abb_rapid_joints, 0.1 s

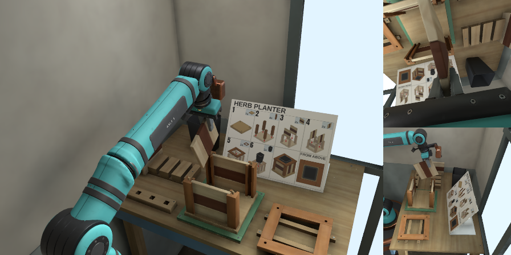R joints -15 -21 98 1 86 -2, 468 111 320, 27 9 -96, -30 96 1, 13. Camera -233 -598 958, 56 63 -54, 71 -70 -8
MoveAbsJ [-14.5,-20.7,98.2,1.3,86.0,-2.4], vmax, fine, tool0;
g_MoveTo 12.5;

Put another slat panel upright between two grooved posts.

MoveAbsJ [-7.1,-16.1,94.2,0.8,97.5,-9.4], vmax, fine, tool0;
g_MoveTo 0.0;
